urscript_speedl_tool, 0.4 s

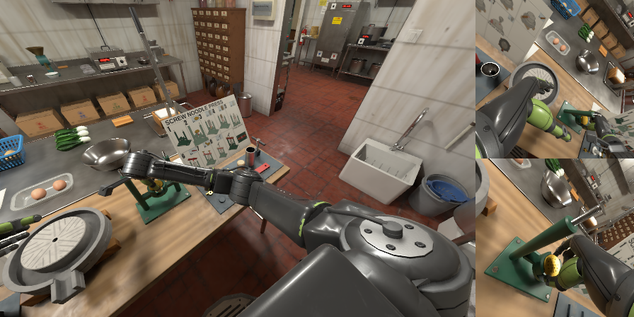R -317 503 394, 12 99 11, -66 0 75, 28, tips 15 17 124, 16 76 125, 6 45 63, -10 43 56, -22 41 51. L -453 337 162, 42 46 78, 84 -51 -15, 96, tips 15 12 123, 21 -106 124, 4 -106 125, -13 -107 122, -28 -104 102. Base. Camera 607, 0 68 73, 100 0 0

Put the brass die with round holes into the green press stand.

speedl(in_tool([0.003, -0.001, 0.025, 0.00, 0.00, 0.00]), a=5) # right
rq_move(221) # right
set_thumb([0.000, 0.000, 0.000]) # right
set_index([0.000, 0.000, 0.000]) # right
set_middle([0.000, 0.000, 0.000]) # right
set_ring([0.000, 0.000, 0.000]) # right
set_little([0.000, 0.000, 0.000]) # right
speedl(in_tool([0.000, 0.000, 0.000, 0.00, 0.00, 0.00]), a=5) # left
rq_move(0) # left
set_thumb([0.000, 0.000, 0.000]) # left
set_index([0.000, 0.000, 0.000]) # left
set_middle([0.000, 0.000, 0.000]) # left
set_ring([0.000, 0.000, 0.000]) # left
set_little([0.000, 0.000, 0.000]) # left
set_base([0.000, 0.000, 0.000])
